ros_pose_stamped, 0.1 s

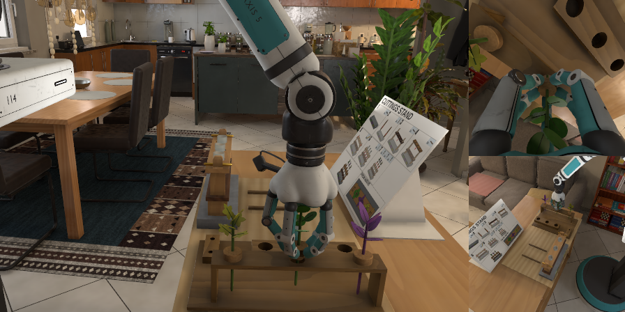R 634 -88 123, 0 0 -100, 98 -21 0, 26, tips 0 -21 146, 21 -7 146, 12 18 146, -12 17 145, -20 -5 146. Base. Camera 527 -672 475, -1 95 -32, 100 1 2
pose: {position: {x: 0.6336, y: -0.0878, z: 0.1230}, orientation: {x: 0.778, y: 0.628, z: 0.002, w: 0.001}}
gripper: {position: 0.0258}
thumb: {thumb_x: 0.0000, thumb_y: -0.0207, thumb_z: 0.1461}
index: {index_x: 0.0206, index_y: -0.0070, index_z: 0.1458}
middle: {middle_x: 0.0122, middle_y: 0.0177, middle_z: 0.1464}
ring: {ring_x: -0.0120, ring_y: 0.0166, ring_z: 0.1454}
little: {little_x: -0.0196, little_y: -0.0050, little_z: 0.1456}
base: {forward: 0.0000, left: 0.0000, turn_left: 0.000}

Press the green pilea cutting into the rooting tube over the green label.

pose: {position: {x: 0.6330, y: -0.0873, z: 0.1628}, orientation: {x: 0.778, y: 0.628, z: 0.001, w: 0.001}}
gripper: {position: 0.0107}
thumb: {thumb_x: 0.0000, thumb_y: -0.0064, thumb_z: 0.1381}
index: {index_x: 0.0021, index_y: 0.0000, index_z: 0.1353}
middle: {middle_x: 0.0002, middle_y: -0.0013, middle_z: 0.1335}
ring: {ring_x: -0.0010, ring_y: 0.0016, ring_z: 0.1354}
little: {little_x: -0.0021, little_y: -0.0001, little_z: 0.1361}
base: {forward: 0.0001, left: 0.0000, turn_left: 0.000}
